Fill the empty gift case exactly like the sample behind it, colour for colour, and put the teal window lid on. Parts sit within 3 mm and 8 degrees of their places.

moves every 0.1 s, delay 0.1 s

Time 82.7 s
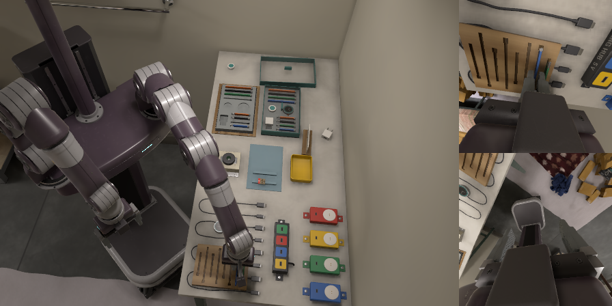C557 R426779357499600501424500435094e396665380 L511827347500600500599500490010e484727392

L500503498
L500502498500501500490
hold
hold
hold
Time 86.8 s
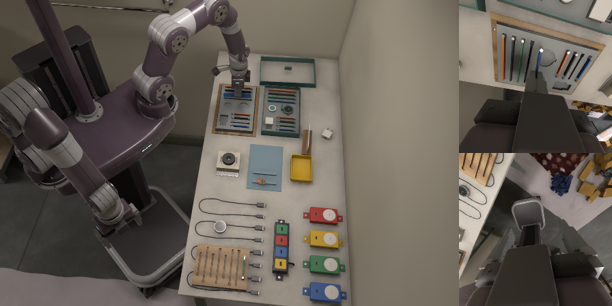C557 R426779357500600501424500435094e396666380 L513817524500600499491499400003e491699502

L502519502501501500500
L500514498
L499508499
L499503499
hold
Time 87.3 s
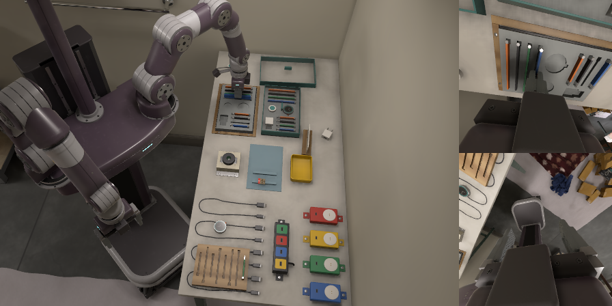C557 R426779357499600501424500435094e396666380 L513825526500600500490500401003e492704504

hold
hold
hold
L499501499
hold
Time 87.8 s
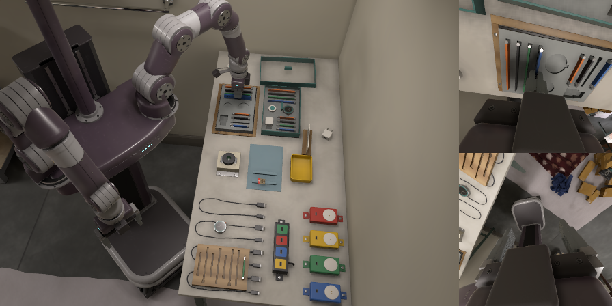C557 R426779357499600501424500435094e396666380 L513825526500600500490500401003e492704504

L499502498
L500503498
L500504498
L500504499
L500505499
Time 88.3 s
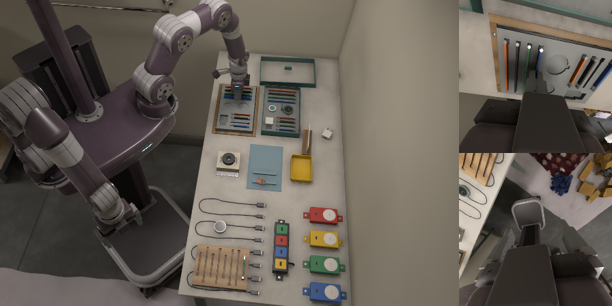C557 R426779357499600501424500435094e396666380 L513827526500600500490500401003e493706504

L500505498
L500504498
L500502499
hold
L499501498
hold
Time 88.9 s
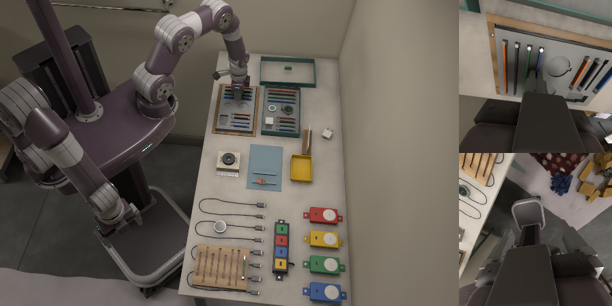C557 R426779357499600501424500435094e396666380 L513829526500600500490500401003e493707505

L500501498500500500510
L500501498500500500507
hold
L499495498
L499489498
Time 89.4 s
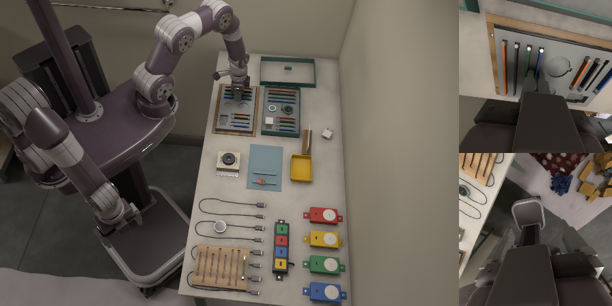C557 R426779357499600501424500435094e396666380 L513829526500600500490500401010e493707505

L500482499
L500478499
L500482498
L500491497
L501498490500503500500
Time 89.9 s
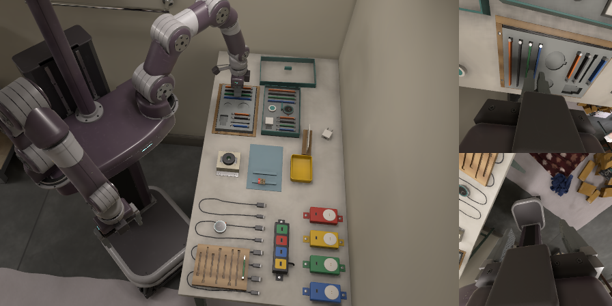C557 R426779357499600501424500435094e396666380 L513820526500600500490500401010e491700503

L501500481500506500500
L501500466500509500500
L501499451500512500500
L501499441500514500500
L501500437500515500500
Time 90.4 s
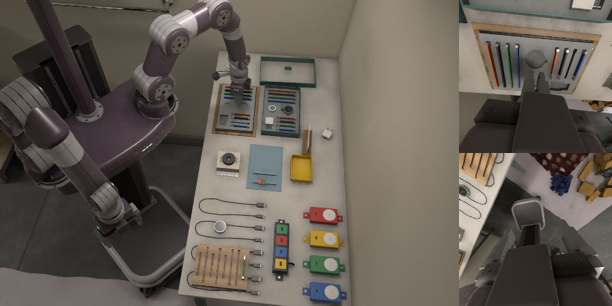C557 R426779357499600500424500435094e396666380 L514820509500600500474500403010e495696491

L501501436500516500500
L501500436500516500500
L502500435500516501500
L502500435499516501500
L501501434499516500500
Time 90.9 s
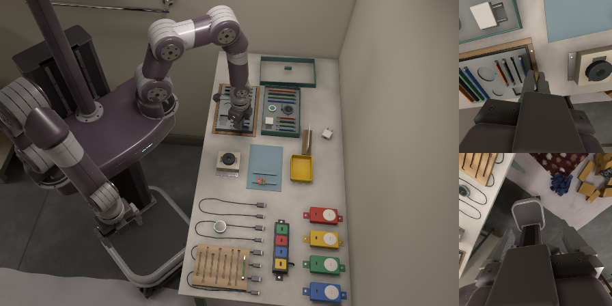C557 R426779357499600500424500435094e396666380 L514820476500600501447501415010e500694468

L501501435500514500500
L502500435500513500500
L502500434500513500500
L501501434500513500500
L502500434499513500500
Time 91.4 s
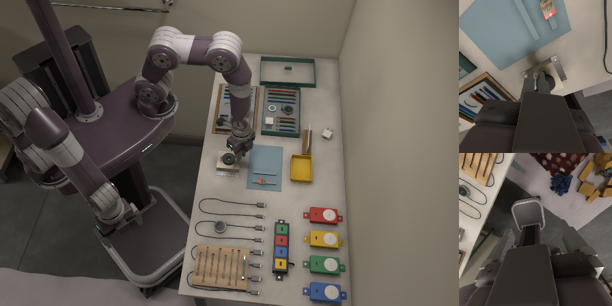C557 R426779357499600500424500435094e396666380 L514820442500600501424500435010e499695441

L501501434499515500500
L502501434499516500500
L502501434499515500500
L501501434499515501500
L502501434499516501500
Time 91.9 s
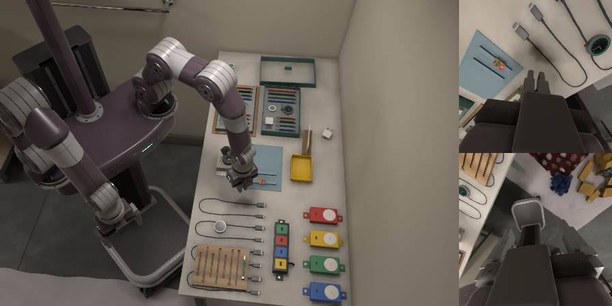C557 R426779357499600500424500435094e396666380 L515820408500600501409501458010e493699419

L502501434499516500500
L502501434499516500500
L502501434499516500500
L502501434499516501500
L502501434499516501500
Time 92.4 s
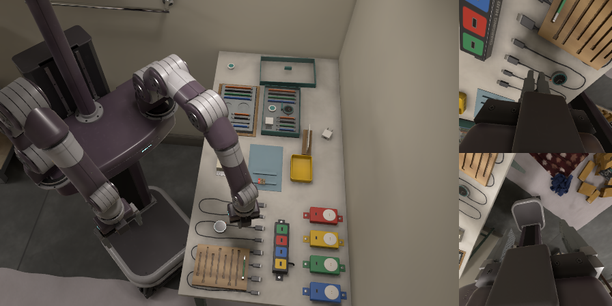C557 R426779357499600500424500435094e396666380 L516820377500600501401501483010e489707406

L502501439498515500500
L502502447498513500500
L502505462499510500500
L501509477499506500500
L501511488
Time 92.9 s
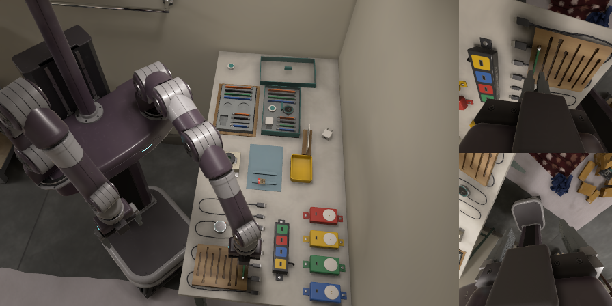C557 R426779357499600500424500435094e396666380 L516821348500600501400500509010e486725393

L501510495
L501507497
hold
hold
hold
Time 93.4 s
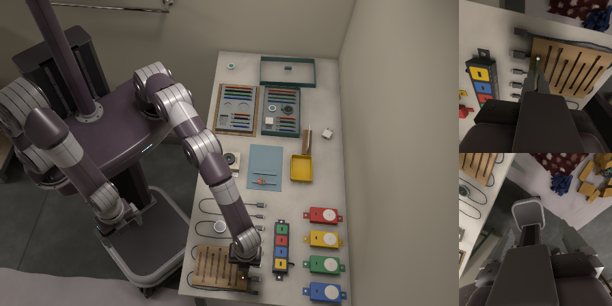C557 R426779357499600501424500435094e396666380 L516824347500600500401500510010e486728393

hold
hold
L501502498
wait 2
L500503498
L500505498
L500508497
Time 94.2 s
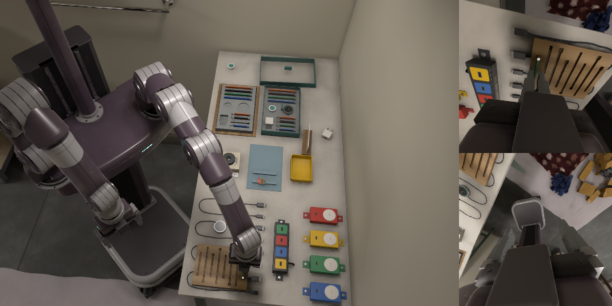C557 R426779357499600501424500435094e396666380 L516825347500600500401500510010e486729393

L500511497
L500510498
L501507498
L501503498
L500502498500500500490
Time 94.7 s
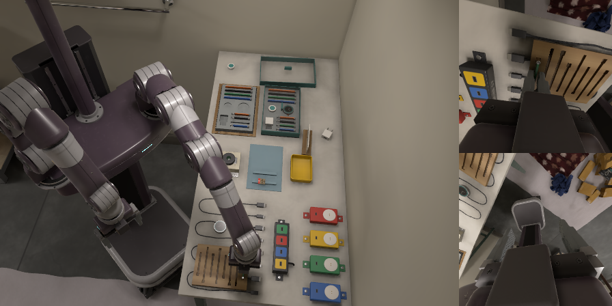C557 R426779357499600501424500435094e396666380 L516828346500600500401500510010e486732393

hold
L500501498
hold
L501500498
L501496498
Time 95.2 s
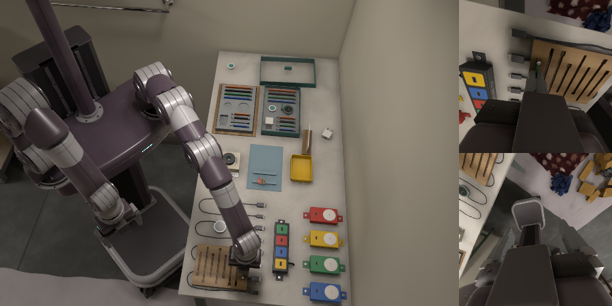C557 R426779357499600501424500435094e396666380 L516828346500600500401500510003e486732393

L500490498
L500480498
L500473499
L500478498
L500488499501500500500
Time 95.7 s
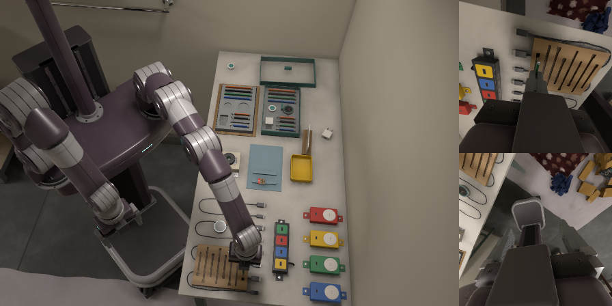C557 R426779357499600501424500435094e396666380 L516818346500600499401500510003e486723393

L501495502501499500500
L501499507500497500500
L500501520500493500500
L499501534501488500500
L499500547501484500500
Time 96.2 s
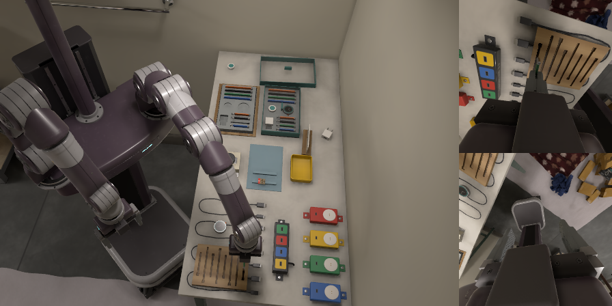C557 R426779357499600501424500435094e396666380 L516816356500600499400500500003e486715397

L499500556501483500500
L499500560501482500500
L499501560501481500500
L499501561501481501500
L499501561501482501500
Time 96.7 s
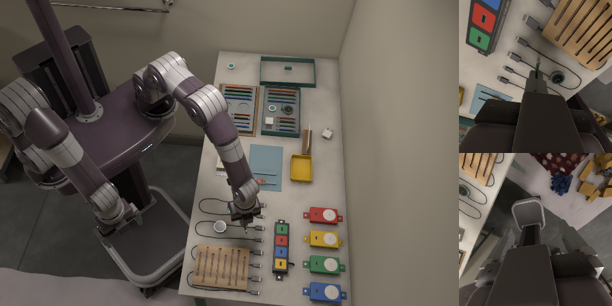C557 R426779357499600501424500435094e396666380 L516816388500600499406500466003e490701412

L499501561501482500500
L499501560502481500500
L499500560502481500500
L499500561501482500500
L499501561501482500500
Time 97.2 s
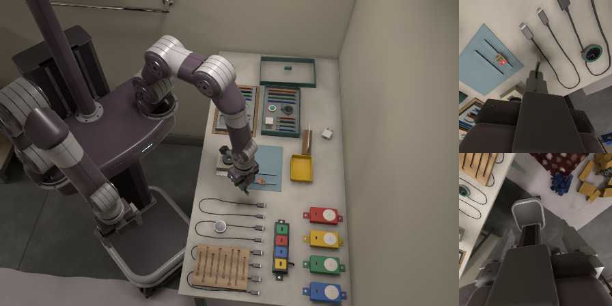C557 R426779357499600501424500435094e396666380 L516816421500600499423499437003e495694431

L500501561502481500500
L500501561502481500500
L499500560501482500500
L499500560501482500500
L500500561502481500500
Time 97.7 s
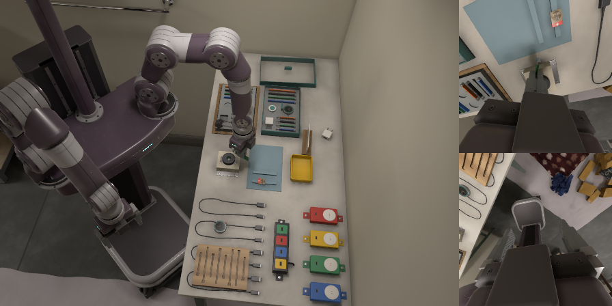C557 R426779357499600501424500435094e396666380 L516816451500600499446499416003e499692449

L500501561502481500500
L499501561501482500500
L499500559501482500500
L500501554502483500500
L500503542502486501500
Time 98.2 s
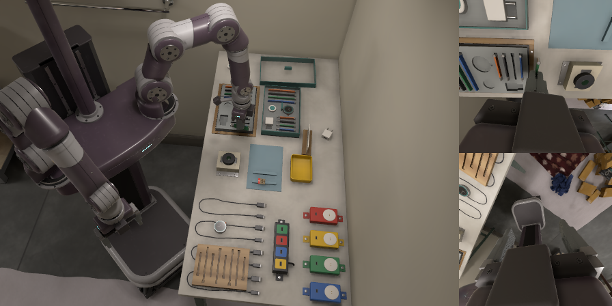C557 R426779357499600501424500435094e396666380 L515817486500600499480499402003e498692478

L500507528501490501500
L501514514501495500500
L501519505
L501516500
L501510499
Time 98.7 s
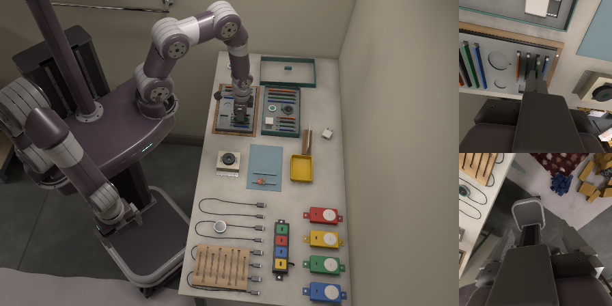C557 R426779357499600501424500435094e396666380 L515824494500600500489500401003e500699485

L500504499
hold
hold
hold
hold
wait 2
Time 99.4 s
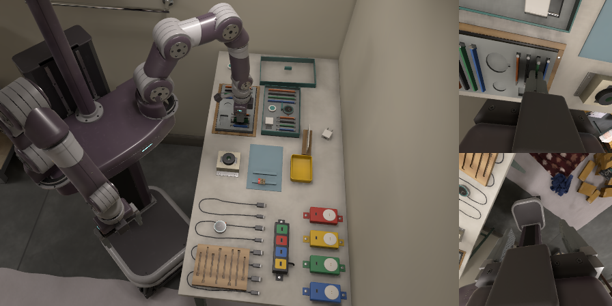C557 R426779357499600501424500435094e396666380 L515825495500600500489500401003e500700485

L500499498
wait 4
L499501499
L499502499500499500500
L500503498
L500504498
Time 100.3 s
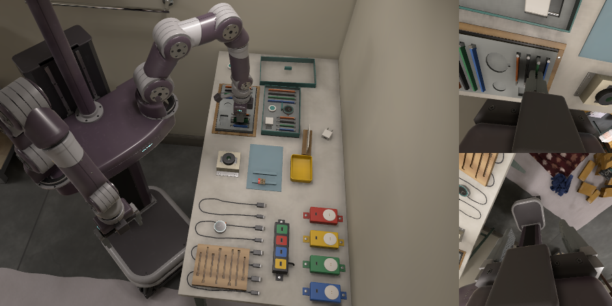C557 R426779357499600501424500435094e396666380 L515825495500600500490500401003e501700485

L500504499
L500505499
L500505498
L500505498
L500505498
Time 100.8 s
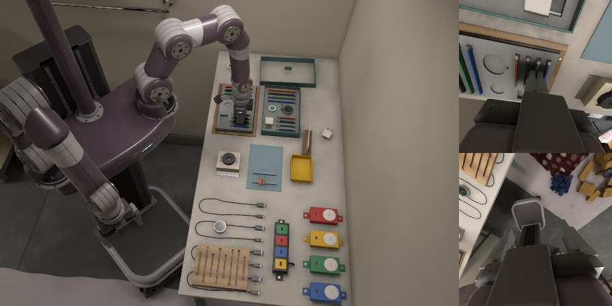C557 R426779357499600501424500435094e396666380 L515827495500600500490500400003e501702486

hold
L500501499
hold
hold
hold
L500500498501500500510
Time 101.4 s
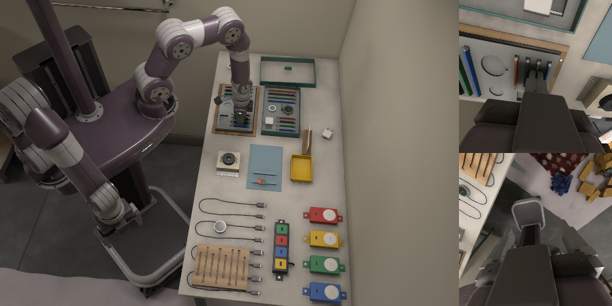C557 R426779357499600501424500435094e396666380 L515829495500600500490500400003e502703486

L500500498501500500507
hold
hold
L500497499
L500492499
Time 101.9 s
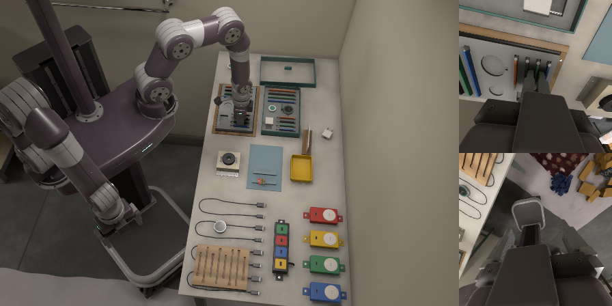C557 R426779357499600501424500435094e396666380 L515829495500600500490500401010e502703486

L499488500
L499488503
L498492512500500500536
L496497527
L495500542
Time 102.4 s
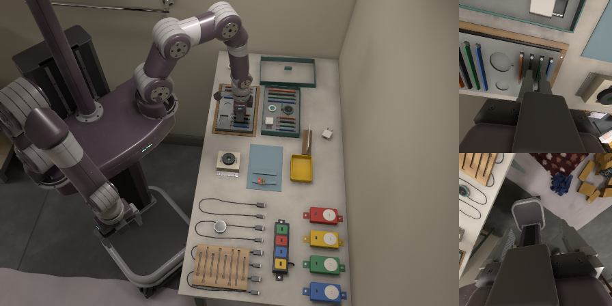C557 R426780357499600501424500435094e396666380 L515824499501600500490500401044e498699490

L494500553
L492500559
L491500561
L492500562
L492500562
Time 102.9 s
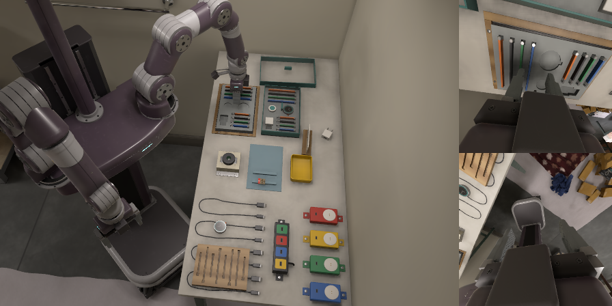C557 R426779357499600501424500435094e396666380 L511824529501600499490499401046e490704508

L492500562
L492500562
L492500561
L492500558
L494499547
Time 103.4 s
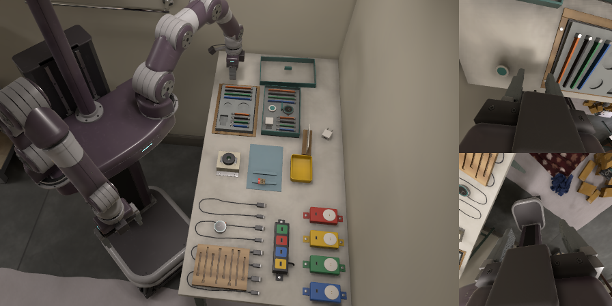C557 R426779357499600501424500435094e396666380 L508824560500600499490499401046e484713520

L496499532
L497501518
L499505507501501500500
L499507500
L500508499
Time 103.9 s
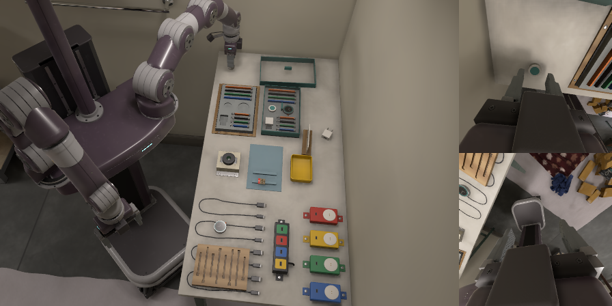C557 R426779357499600501424500435094e396666380 L506825576500600499489499401046e482724527

L500506498
L500502498
hold
hold
hold
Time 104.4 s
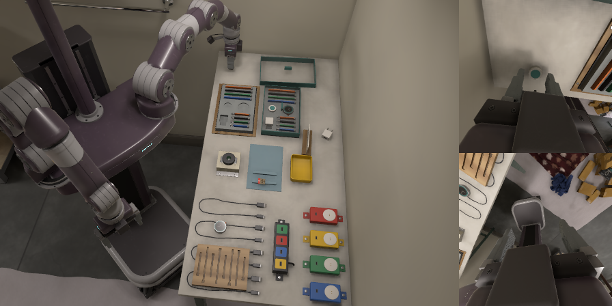C557 R426779357499600501424500435094e396666380 L506828576500600500489500401046e482725527

hold
hold
L499499497
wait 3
L499500498
L499503498
L499507498
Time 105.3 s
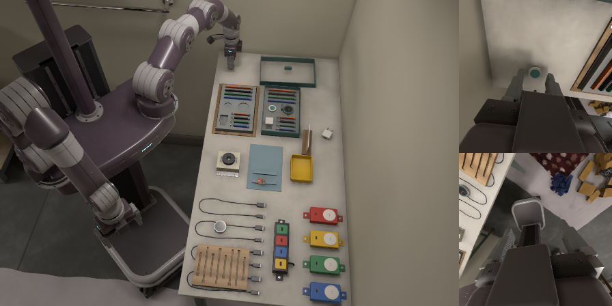C557 R426779357499600501424500435094e396666380 L506828576500600500489500401046e482726527

L499509498
L499507498
L500504498
L500502498
L500500498500500500478
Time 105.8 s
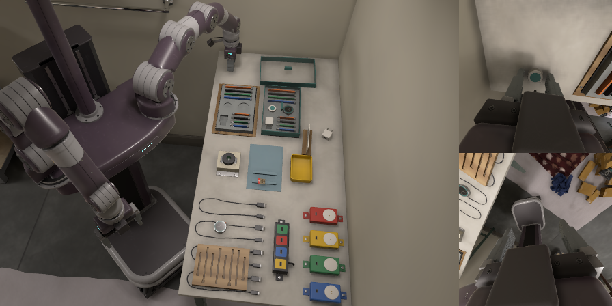C557 R426779357499600501424500435094e396666380 L506832576500600500489500401046e482729528

hold
hold
hold
L499498497
L499493497501500500490
L499487497
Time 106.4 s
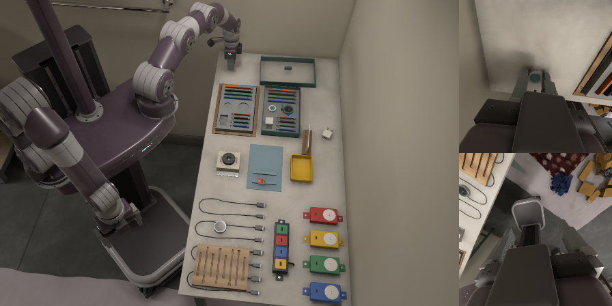C557 R426779357499600501424500435094e396666380 L506831576500600500489500401031e482728527

L499480492
L499475484
L498482469
L498491454
L498497443
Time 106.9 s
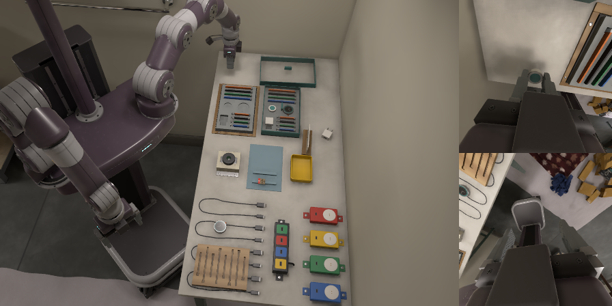C557 R426779357499600500424500435094e396666380 L505822567500600501489501401031e482716524

L497499437
L496500434
L496500434
L497500436
L497500441
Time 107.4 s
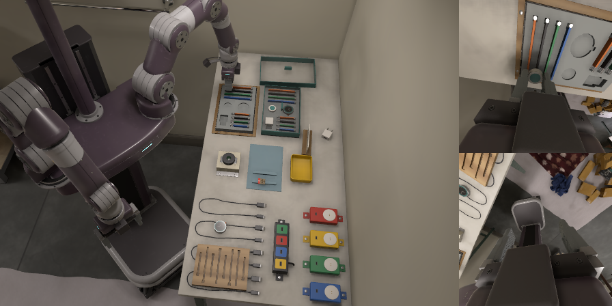C557 R426779357499600500424500435094e396666380 L503822531500600501489501401031e486700507

L497500454
L498500469
L500504484499499500500
L500509493
L500510498
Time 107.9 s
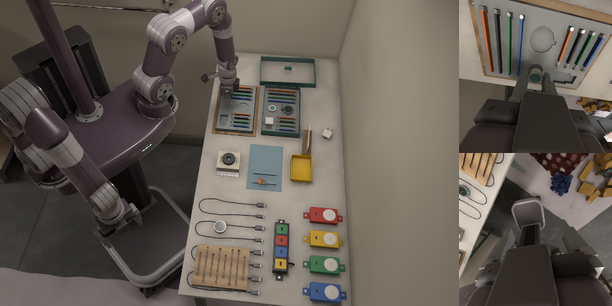C557 R426779357499600501424500435094e396666380 L503824517500600500490500401031e489699502

L500508498
L500505498
hold
hold
hold
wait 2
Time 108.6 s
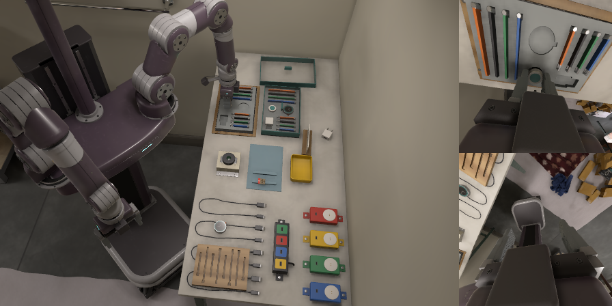C557 R426779357499600501424500435094e396666380 L503826517500600500490500401031e490702502

L500500499
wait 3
L500500499
L500501499
L500502499
L500503499
L500504498
L500505498
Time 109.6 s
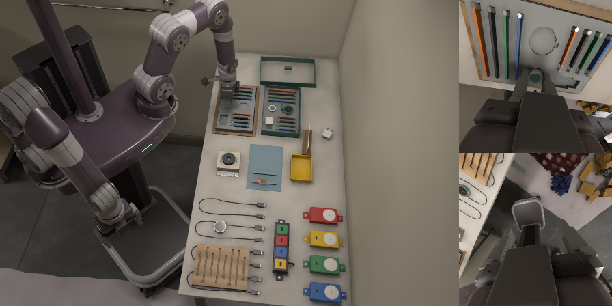C557 R426779357499600501424500435094e396666380 L503828517500600500490500400031e490703503

hold
hold
L500501498500500500510
L500500498500500500507
hold
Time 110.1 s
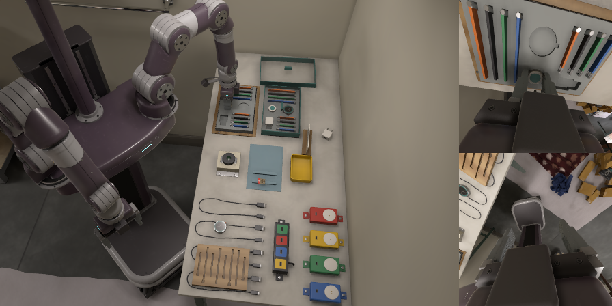C557 R426779357499600501424500435094e396666380 L503829517500600499490499400041e491704503

L500500499
L500500499
L500495499
L500489498
L499484496
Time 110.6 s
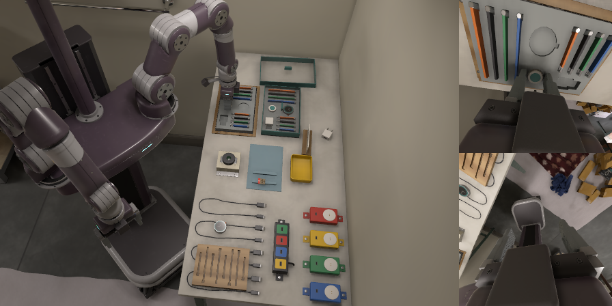C557 R426779357499600501424500435094e396666380 L503827517500600499490500400038e490702503

L500480493501500501521
L499484481500498501500
Re499497505 L499493467500497500500e502494483
L499499453500496500500
Re499497504 L498500442500494500500e507499467
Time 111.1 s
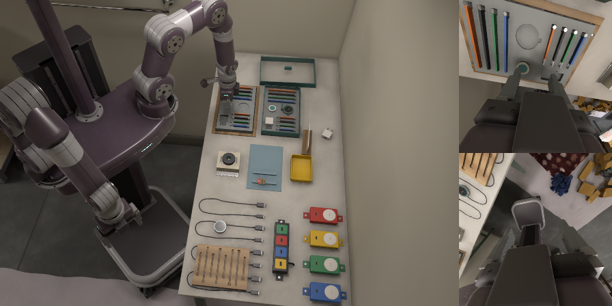C557 R426779357499600500424500435094e396666380 L502821504500600500494500400059e490695493

Re499497504 L497500437500494500500e501500458
L497500436500494501500
L497499436500494501500
L498500437500494501500
L500499437500495500500
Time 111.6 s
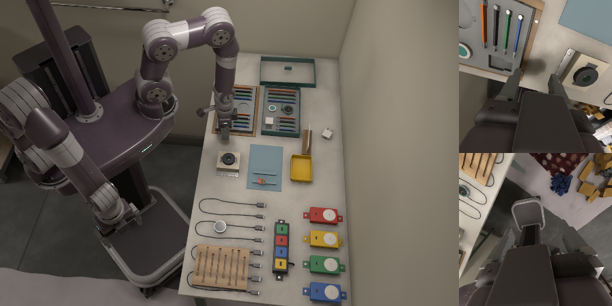C557 R426779357499600500424500435094e396665380 L500821471500600501506501400059e495694467

L500498435499495500500
L500498435499494500500e484501454
L501499434498494500500
Re497500505 L500499434498494501500e493501455
L500500434498494501500e495501455
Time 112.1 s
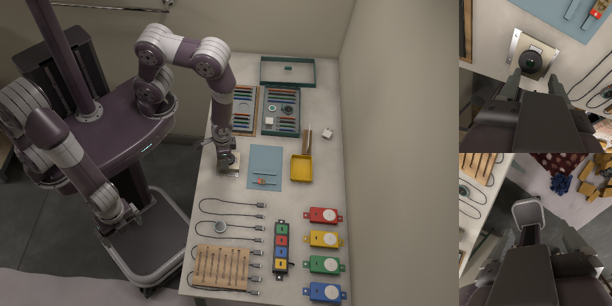C557 R426779357499600500424500435094e396665380 L498821437500600501516501401059e492695437

Re497500505 L500499434499494500500e496501455
L500499433499494500500
L499500433499494500500
L500500433498495500500
L500500436498495501500
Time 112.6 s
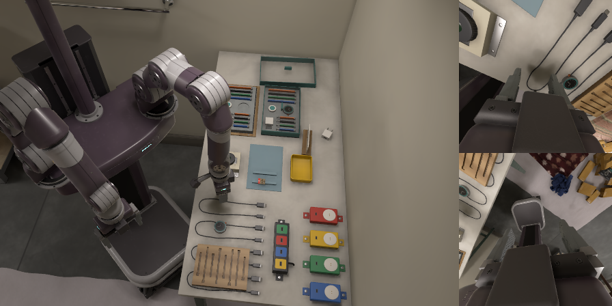C557 R426779357499600500424500435094e396666380 L496821404501600500527500404059e490695407

Re499499503 L501499440499495501500e462517511
L503498451500496501500
L502495466504496500500
L504495478
L501504491
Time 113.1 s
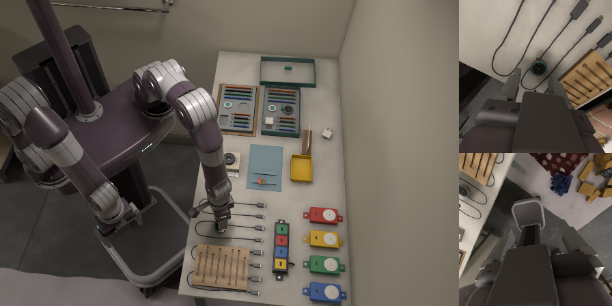C557 R426779357499600500424500435094e396665380 L496820384500600501533501406059e483698401

L501510497
L500516499
L499516499
L499512498
L500506498
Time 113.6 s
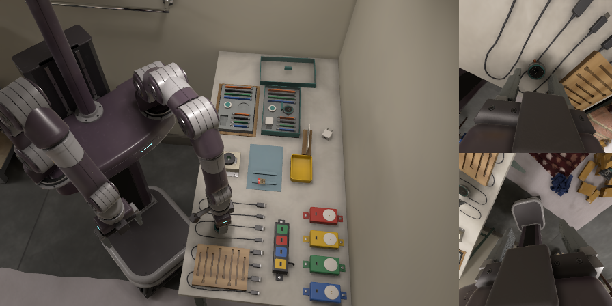C557 R426779357499600501424500435094e396666380 L496827384500600500533500406059e484704399

hold
hold
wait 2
L500502498
hold
hold
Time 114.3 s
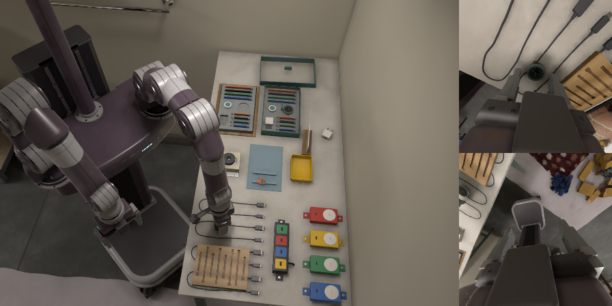C557 R426779357499600501424500435094e396666380 L496827384500600500533500406059e484704399

hold
L500505498
L500510497
L500510497
L500508498
L500506499
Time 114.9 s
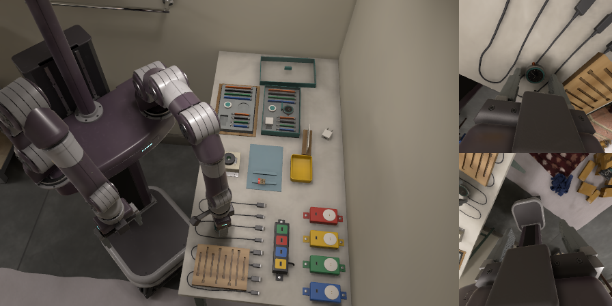C557 R426779357499600501424500435094e396666380 L496830383500600500533500406059e485708398

L500505499
hold
L499502498500500500478
hold
hold
